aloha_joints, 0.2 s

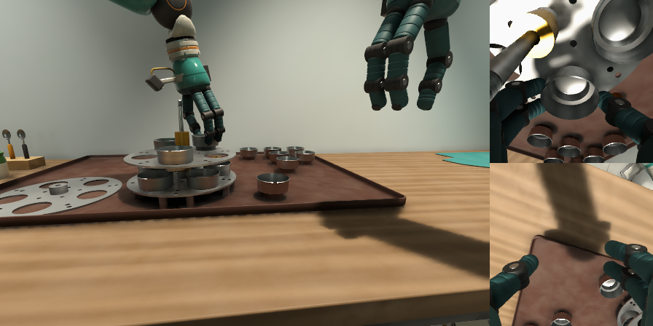R joints 129 42 -77 84 -74 95 106, 518 -5 168, 0 1 -100, -83 56 1, 65, tips 0 -42 145, 12 41 146, -12 40 146. L joints 143 88 -121 100 -71 61 97, 556 336 103, 20 -11 -97, 42 91 -1, 48, tips 0 33 145, 12 -32 147, -12 -32 147. Torso joints 374. Base. Head 27 13. Camera 177 43 149, 87 45 -22, 46 -89 0
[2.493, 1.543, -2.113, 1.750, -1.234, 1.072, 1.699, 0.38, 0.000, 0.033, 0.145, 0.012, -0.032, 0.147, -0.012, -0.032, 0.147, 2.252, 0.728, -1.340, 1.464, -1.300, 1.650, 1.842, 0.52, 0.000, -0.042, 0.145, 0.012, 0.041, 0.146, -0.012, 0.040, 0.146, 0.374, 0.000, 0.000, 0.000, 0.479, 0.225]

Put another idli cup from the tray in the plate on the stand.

[2.482, 1.541, -2.114, 1.752, -1.239, 1.060, 1.701, 0.26, 0.000, 0.022, 0.143, 0.012, -0.023, 0.145, -0.012, -0.023, 0.145, 2.252, 0.728, -1.340, 1.464, -1.300, 1.650, 1.842, 0.52, 0.000, -0.041, 0.145, 0.012, 0.041, 0.147, -0.012, 0.040, 0.146, 0.374, 0.000, 0.000, 0.000, 0.478, 0.223]
